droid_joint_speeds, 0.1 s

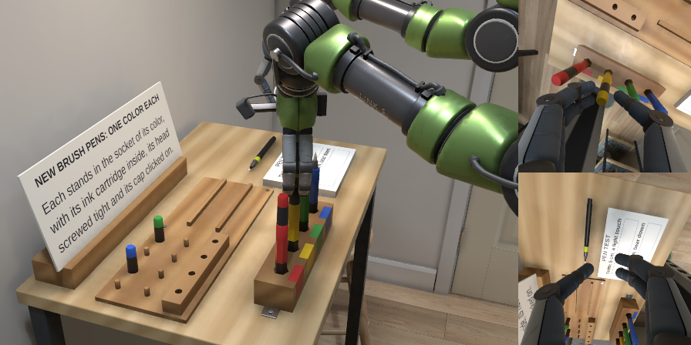R joints 19 2 99 23 -68 144, 525 -332 139, 0 1 -100, -97 -25 0, 30, tips 0 -24 145, 12 23 147, -12 23 146. L joints -26 -6 112 23 -81 138, 397 26 156, -5 10 -99, 33 -94 -11, 26, tips 0 22 145, 12 -21 147, -12 -21 147. Torso joints 822. Base. Camera 194 777 585, 29 -83 -47, -94 -33 1

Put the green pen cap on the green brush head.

[0.00, 0.00, 0.00, 0.00, 0.00, 0.00, 0.76, 0.000, 0.000, 0.000, 0.000, 0.000, 0.000, 0.000, 0.000, 0.000, 0.00, 0.06, 0.18, -0.01, -0.23, 0.10, 0.80, 0.000, 0.000, 0.000, 0.000, 0.000, 0.000, 0.000, 0.000, 0.000, 0.000, 0.000, 0.000, 0.00]
